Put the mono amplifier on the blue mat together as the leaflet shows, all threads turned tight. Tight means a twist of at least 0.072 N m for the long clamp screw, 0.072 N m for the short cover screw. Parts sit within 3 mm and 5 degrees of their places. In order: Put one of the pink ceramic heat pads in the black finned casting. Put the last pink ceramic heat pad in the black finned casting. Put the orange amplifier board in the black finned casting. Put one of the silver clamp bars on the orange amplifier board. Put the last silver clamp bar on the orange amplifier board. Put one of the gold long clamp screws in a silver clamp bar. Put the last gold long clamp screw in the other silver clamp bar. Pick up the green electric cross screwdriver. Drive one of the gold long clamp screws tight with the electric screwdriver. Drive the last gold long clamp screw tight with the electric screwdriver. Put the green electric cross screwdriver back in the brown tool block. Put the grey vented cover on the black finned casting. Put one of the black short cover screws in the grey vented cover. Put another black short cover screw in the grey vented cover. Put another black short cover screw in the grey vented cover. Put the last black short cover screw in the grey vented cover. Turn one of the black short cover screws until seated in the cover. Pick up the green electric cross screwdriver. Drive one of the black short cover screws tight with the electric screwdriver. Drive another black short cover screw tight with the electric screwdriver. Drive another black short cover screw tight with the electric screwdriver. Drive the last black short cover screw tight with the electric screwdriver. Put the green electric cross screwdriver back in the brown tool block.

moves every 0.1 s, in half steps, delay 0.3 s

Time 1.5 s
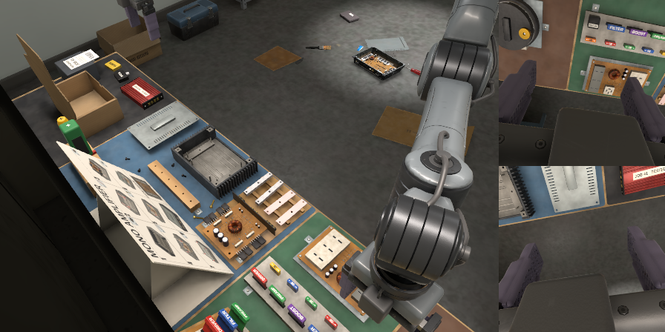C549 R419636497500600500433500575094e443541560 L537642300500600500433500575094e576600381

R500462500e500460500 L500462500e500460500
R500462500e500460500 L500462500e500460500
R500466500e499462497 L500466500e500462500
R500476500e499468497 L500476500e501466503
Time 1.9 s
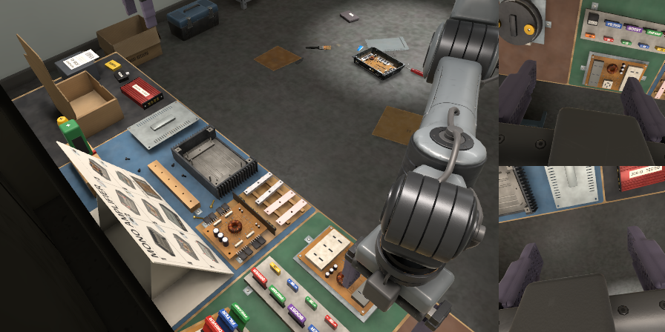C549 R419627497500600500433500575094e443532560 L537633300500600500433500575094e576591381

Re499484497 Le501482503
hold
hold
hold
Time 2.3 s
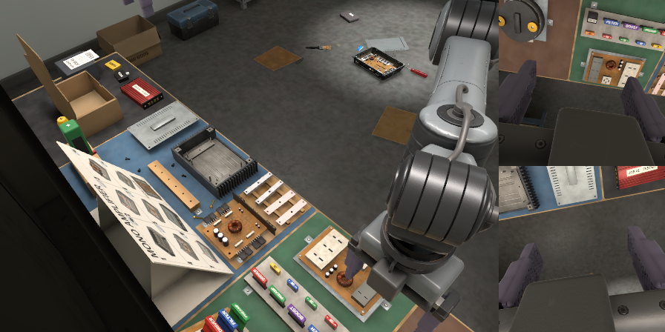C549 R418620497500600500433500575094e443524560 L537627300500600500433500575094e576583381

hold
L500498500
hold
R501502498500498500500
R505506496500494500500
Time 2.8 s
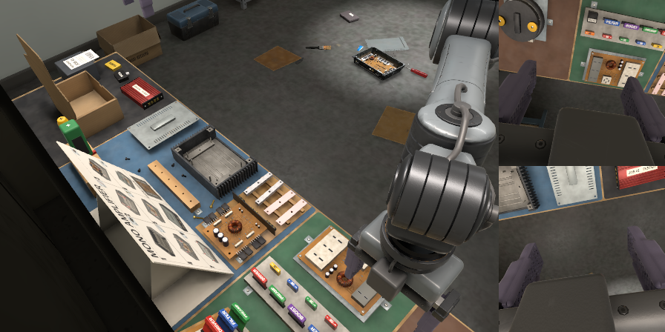C549 R419621497500600500433500575094e443524560 L537627300500600500433500575094e576582381

R508510493500492500500
R509514491500490500500
R510520490499486502500e498514492
R514524487499482502500e497522496
R519526486499480502500e498520492
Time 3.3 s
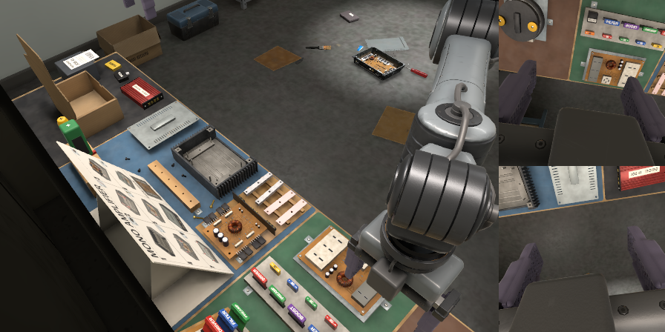C549 R420622496500600500430500571094e443524559 L537627300500600500433500575094e576582381

R521528482499478502500e495520488
R525532480499476502500e496524486
R530536480499474502500e496530486
R535538478497472501500e499532490
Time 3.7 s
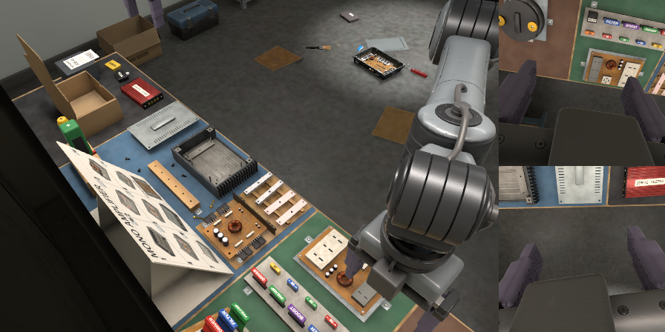C549 R423628493499600500421499561094e442528557 L537627300500600500433500575094e576583381

R540540479497470501500e500536491
R541544475497468501500e500534491
R549548475496468500500e501540489
R553546475496466500500e504544493
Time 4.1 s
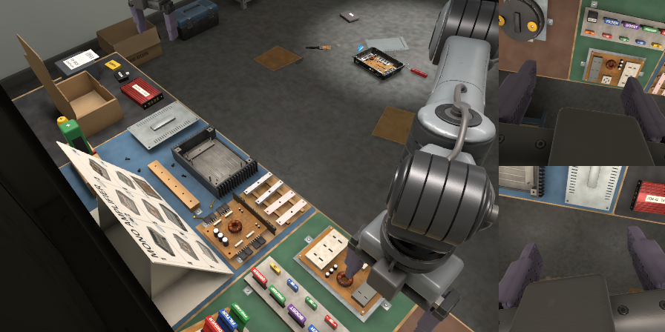C549 R430636488498600498410499543094e441534555 L537627300500600500433500575094e576583381

R558546475493466501500e507546495
R563546473493466501500e509548496
R569546475493466501500e512554495
R573546477491466500500e516556500
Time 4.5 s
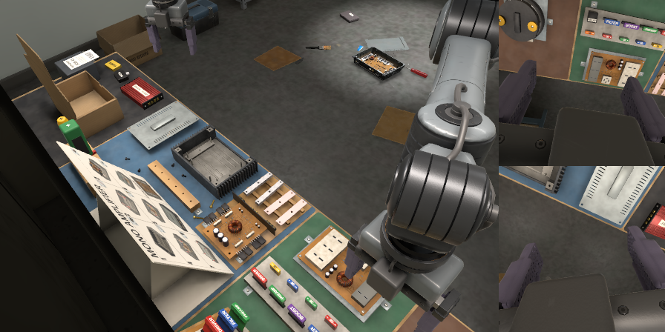C549 R441646482499600495402500518094e442543552 L537627300500600500433500575094e576582381

R576544479491466500500e520556502
R580540480491468500500e523558504
R581538481490468501500e528560507
R582536484490470501500e531560510
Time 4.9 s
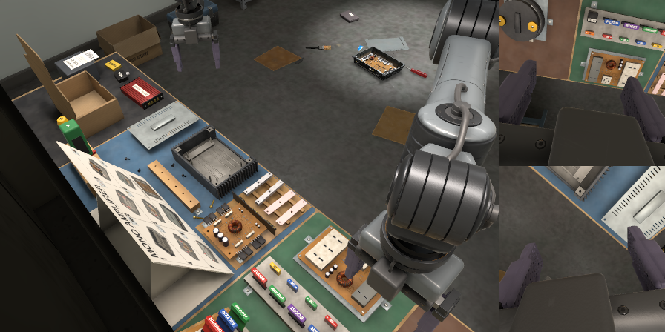C549 R457657477501599489400500492094e444554551 L537627300500600500433500575094e576582381

R583530487490472501500e536558513
R583526491490474501500e540558518
R578524496492476502500e545554523
R576522499492478502500e548552525
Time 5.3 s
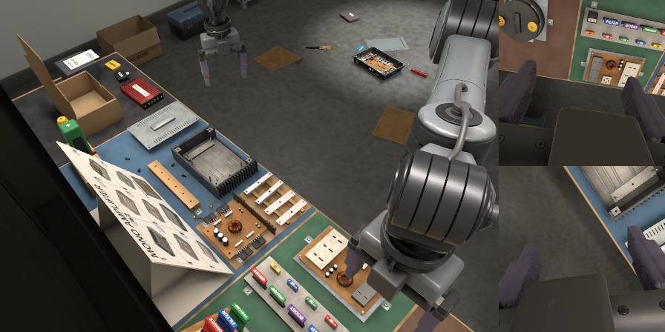C549 R478666473504598482406498466094e452571553 L537627300500600500433500575094e576582381

R573518504494480503500e553550528
R570514510495482504500e556548531
R566512514497484505500e559542533
R561510518498486503500e563538535
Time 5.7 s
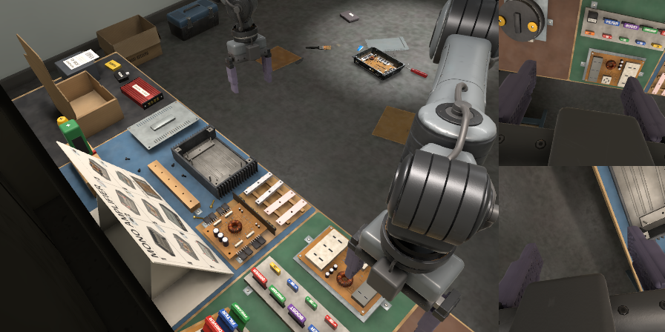C549 R492670472506597477412494452094e460580556 L537627300500600500433500575094e576582381

R555510524501488503500e564532538
R551508528503490504500e565526539
R546504528504494505500e568522538
R543504526505498503500e571518537
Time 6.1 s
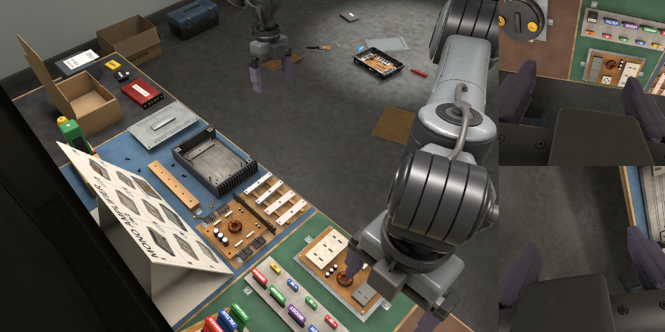C549 R507673476506597476419491442094e473590564 L537627300500600500433500575094e576582381

R539500520504506500500e574516535
R533498511501516498500e577514534
R526496503500526496500e581512532
R520494497499536493500e585510525
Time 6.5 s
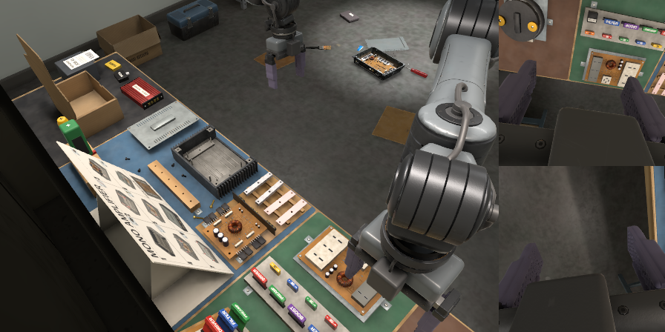C549 R517674482505598480421491439094e488595572 L537627300500600500433500575094e576582381

R510494494500544491500e586506518
R498498499500552491500e587500517
R489500503500558491500e585496516
R485502515503562490500e583492512
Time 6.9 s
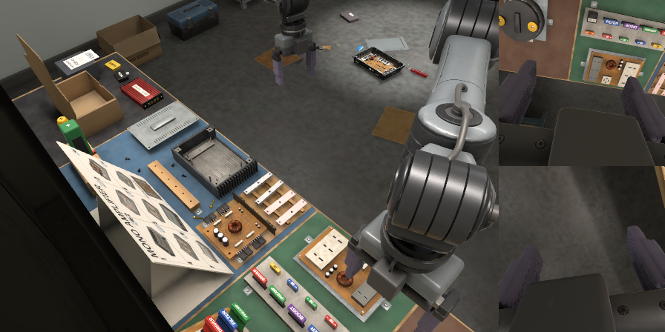C549 R522673483505598479409495458094e507598579 L537627300500600500433500575094e576582381

R479506525507562492500e579488510
R479510537508558493500e575484510
R482510545508554493500e569480509
R482510552509552496500e560478508
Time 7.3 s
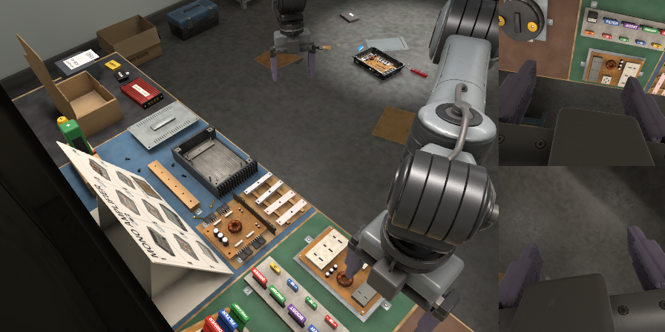C549 R520673485503598480400503502094e527597582 L537627300500600500433500575094e576582381

R486512558511546497500e553478507
R489512560513542498500e548478504
R493510558513538498500
R496508555511532497500
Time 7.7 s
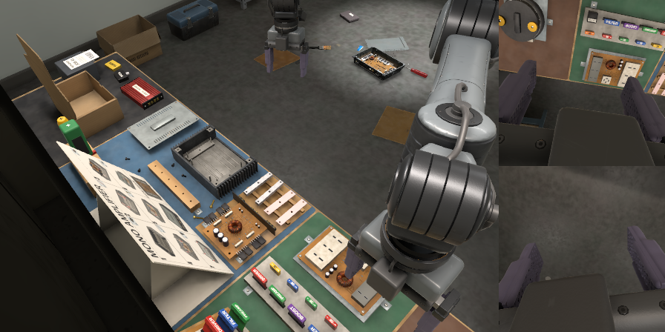C549 R516675495500599486410506543094e544593583 L537627300500600500433500575094e576582381

R497506551510526499500e528482504
R499504543509522500500e520486505
R500504532507516499500
R501502523504512500500
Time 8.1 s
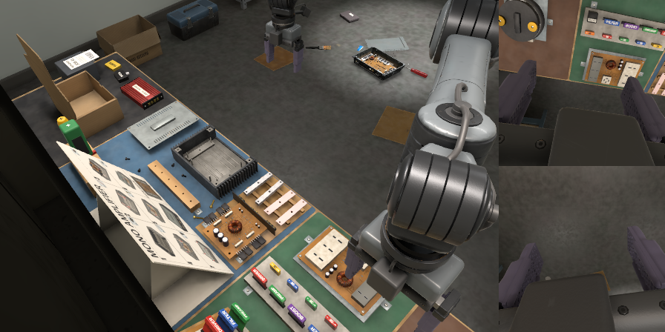C549 R514677508500600495425503566094e555588583 L537627300500600500433500575094e576582381

R501502514
R501502507502502501500
hold
hold
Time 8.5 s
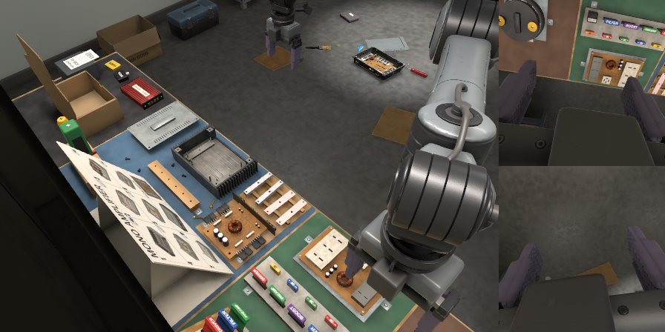C549 R515678515500600499433500574094e560585584 L537627300500600500433500575094e576582381

hold
L507506513497502498500
L517514528492504498500
L501502503500500500500
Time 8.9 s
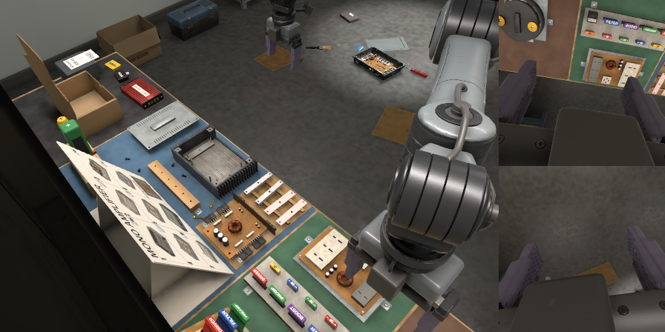C549 R515678515500600500433500575094e559585585 L537627300500600500433500575094e576582381

hold
hold
L503504504
hold
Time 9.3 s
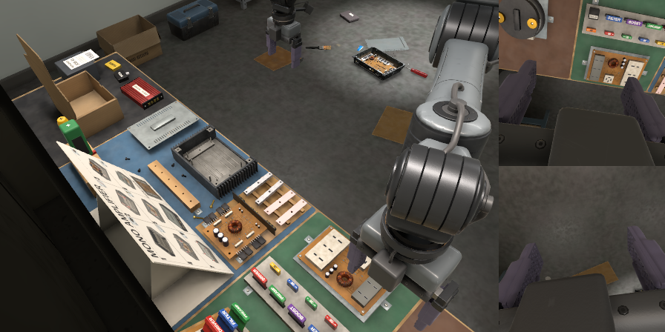C549 R515678516500600500433500575094e558585585 L537628302500600499434501575094e578586383

hold
L500506496496500500500
L501520494490500501500
L507544499484498500500
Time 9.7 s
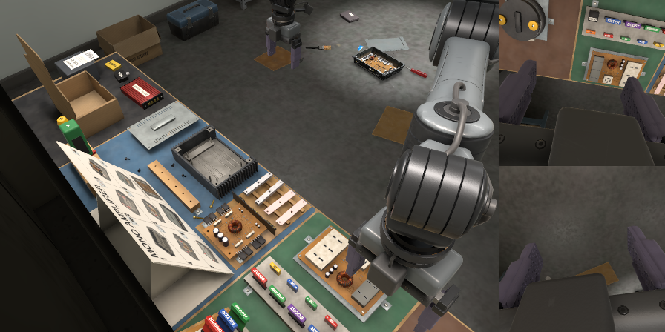C549 R515678515499600500433500575094e559585585 L537627301501600499434501575094e577584382

L516566509480498498500
L526586528479500497500
L533594548480500495500
L538594567483502493500
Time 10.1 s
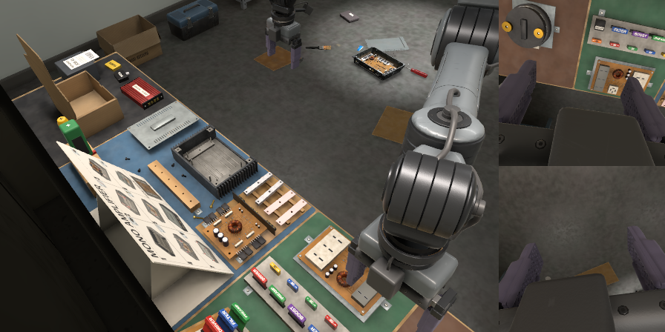C549 R514678515500600500433500575094e559585585 L538634301501599490433508574094e579588385

L538586576487502495500
L538576583491504495500
L538564592495504497500
L539554598497504498500
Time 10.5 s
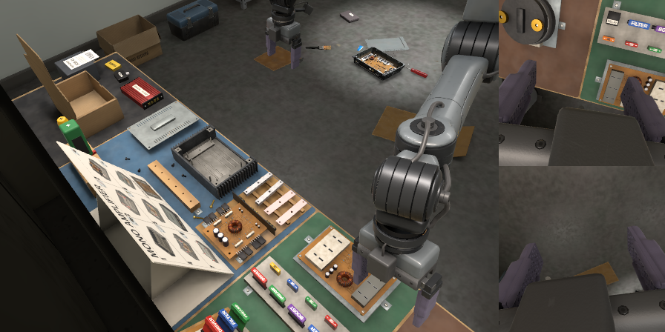C549 R515678515500600500433500575094e558585585 L546654312505597476434521572094e592601399

L541546603501504498500
L541536608
L540530609503502499500
L539526614505504498500
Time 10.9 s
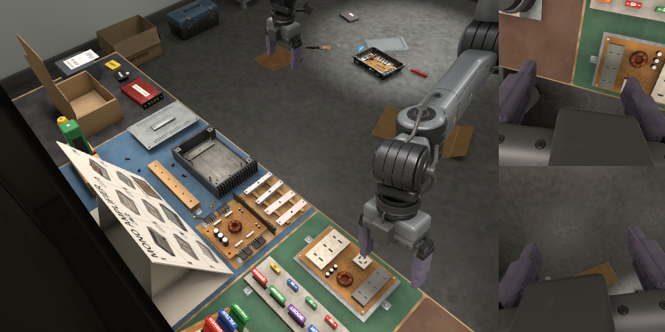C549 R515678515500600500433500575094e559585585 L554668333506596472437526573094e608610415

L540522617507504499500
L542518617508502502500
L541514619508500502500
L540512621511500501500
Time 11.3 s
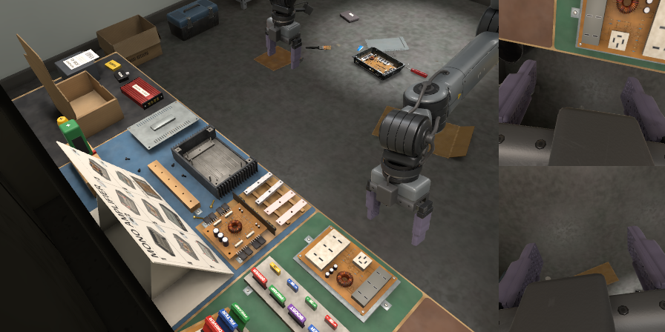C549 R515678515500600500433500575094e559585585 L563674358506596474439524576094e624611432

L543510620511500501500
L542508622512498502500
L542506622512498502500
L539504623514496503500
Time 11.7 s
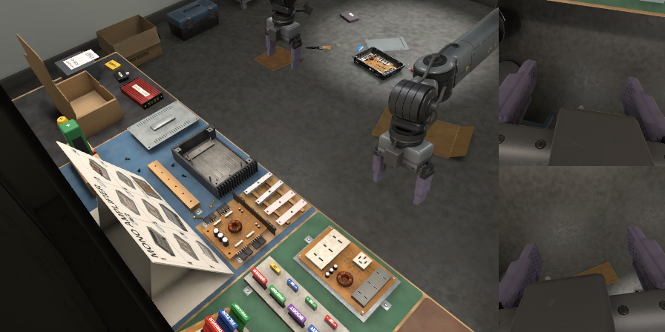C549 R515678515500600500433500575094e559585585 L572677385504598481439518577094e638606448

L540502621514494503500
L536502612514494503500
L531502596512494502500e516454569
L522500572510496503500e507464557
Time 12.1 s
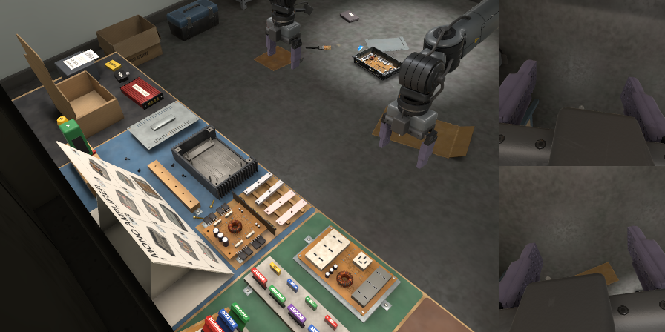C549 R515678515500600500433500575094e559585585 L581678412502600491437509577094e651597462

L513500546506498501500e505476535
L509500521504498500500e502488517
Le499496506
L500500500500500500500
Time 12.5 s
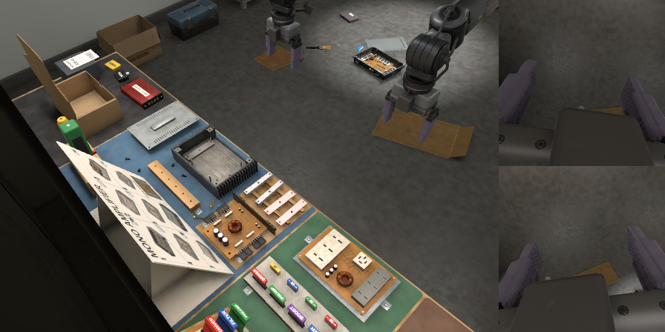C549 R514678516499600500433500575094e558585585 L587678431500600499434501575094e656587476

hold
hold
B503498500
B510492500
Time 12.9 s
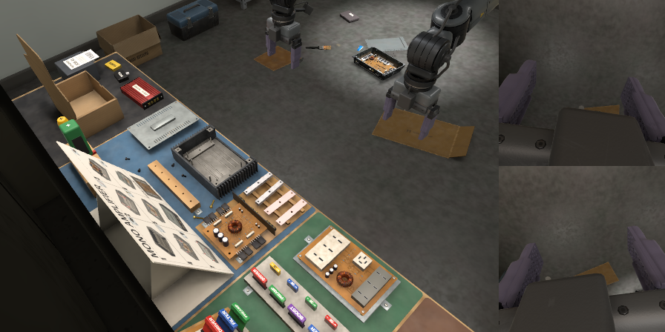C549 R515678515500600500433500575094e559585585 L588678433500600500433500575094e657585478

B519485500
B529478500
B537471500
B543466501
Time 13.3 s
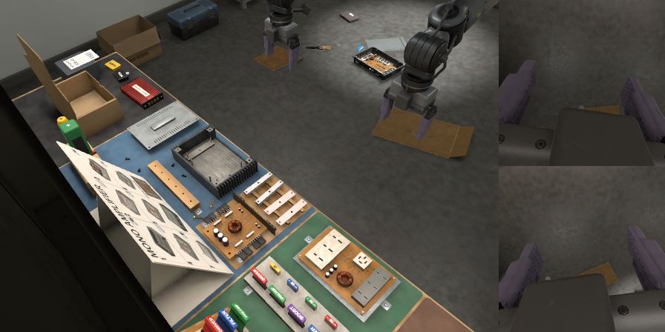C549 R511678515500600500433500575094e556585585 L585678433500600500433500575094e654585477

B547464501
B549462500
B550461500
B548463501
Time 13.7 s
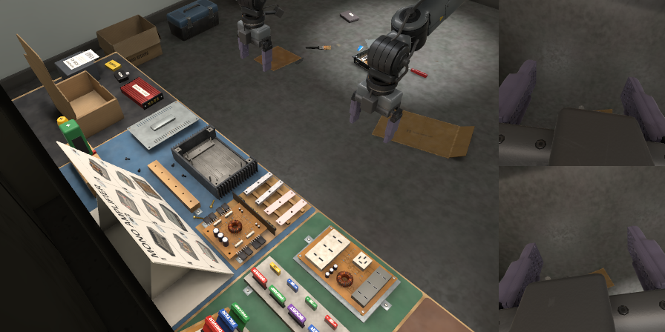C549 R489678514499600500433500574094e536585583 L563678432500600500433500574094e635585476

B544466501
B539470500
B532475500
L502500501 B524482500
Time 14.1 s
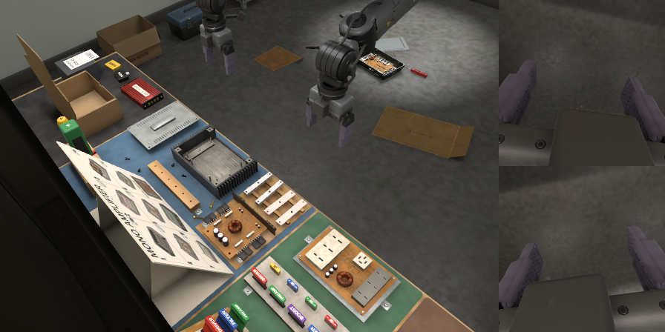C549 R459678511499600500433500574094e503585581 L532678429500600500433500574094e601585474

B514489500
hold
hold
hold
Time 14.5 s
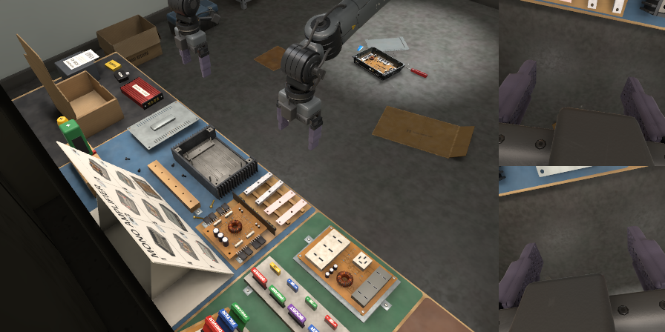C549 R445678510499600500433500574094e490585580 L519678428500600500433500574094e589585473

hold
hold
hold
L501502498500500500460
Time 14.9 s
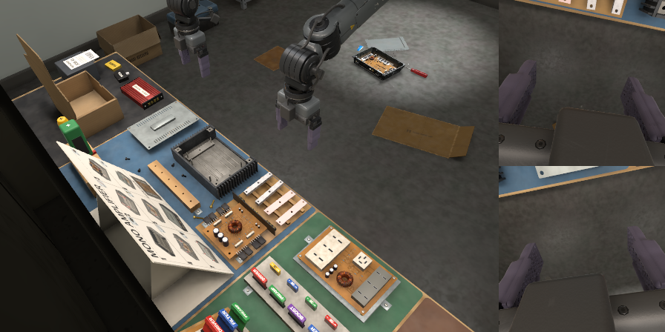C549 R445678510500600500433500574094e489585580 L519678428500600500433500574094e588585473

L497508494500500500460
L493518484500500500460
L489538471
L484556459500502500460
L478568449500502500465
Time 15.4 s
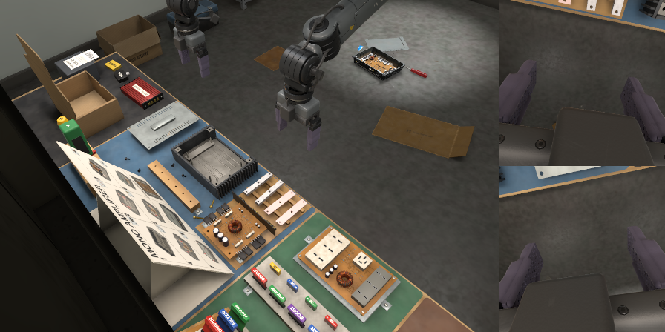C549 R445678510500600500433500574094e489585580 L519679428500600500433500574094e587586473

L476574441
L477570443
L481558452500502500500
L489542466
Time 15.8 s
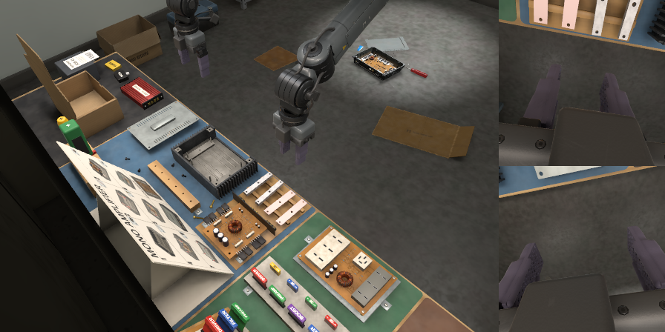C549 R445678510499600500433500574094e489585580 L515690419500600500434500575037e575594473

L494526478
hold
hold
hold
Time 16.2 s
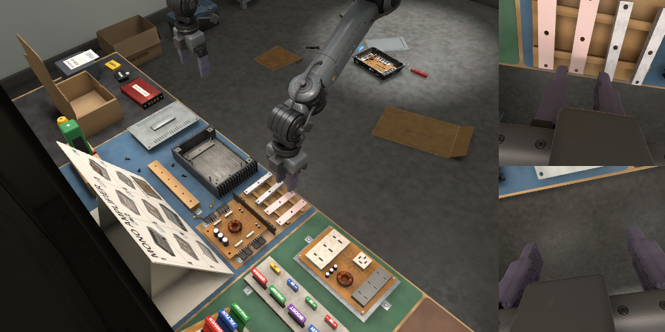C549 R445678510499600500433500574094e489585580 L511703409500600500434500575031e565603465

L500500500
L498502499
L492512493
L486522488
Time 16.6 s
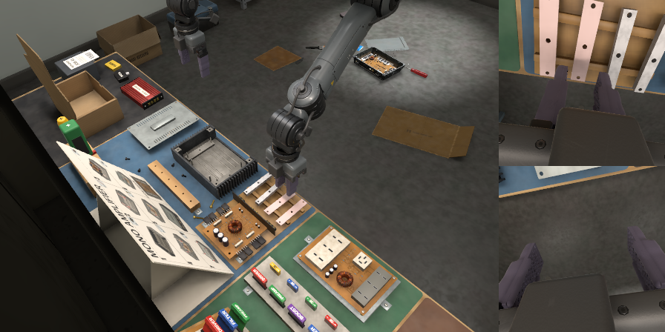C549 R445678510500600500433500574094e489585580 L511705408500600500434500576031e564603464

L482532483
L481538485
L487536490
L495528497
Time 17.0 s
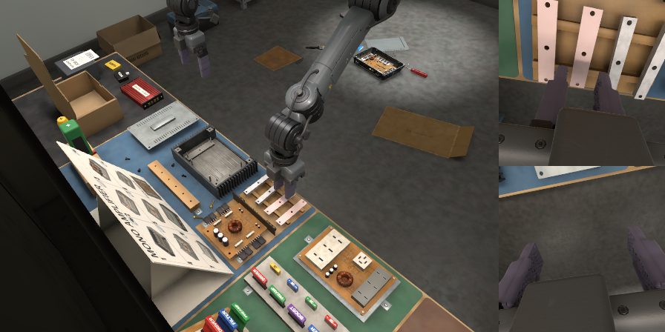C549 R445678510499600500433500574094e489585580 L509707406500600500434500576031e562605462

L500514500
L502504501
hold
L500500500500500500495
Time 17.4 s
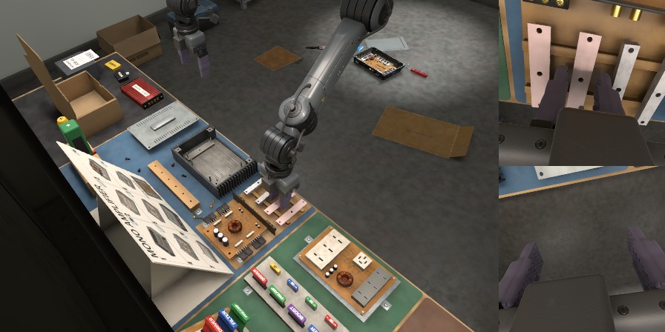C549 R445678510499600500433500574094e489585580 L506715404500600500434500575031e558608457

L500500500
hold
hold
L500500500500500500495
hold
